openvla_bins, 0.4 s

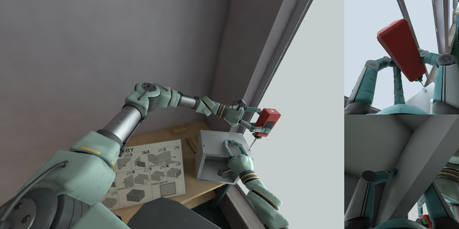R 271 143 566, -12 -59 80, 0 -80 -60, 7, tips 0 -17 144, 4 8 145, -5 8 143. L 368 40 455, 87 34 -35, -48 46 -75, 29, tips 0 38 145, 5 -14 140, -4 -15 139. Base. Head 28 36. Camera 1506, 0 -81 -59

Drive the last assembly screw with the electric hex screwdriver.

128 128 128 128 128 128 91 128 128 128 128 128 128 128 128 128 128 112 117 128 128 128 50 128 128 128 128 128 128 128 128 128 128 128 128 128 128
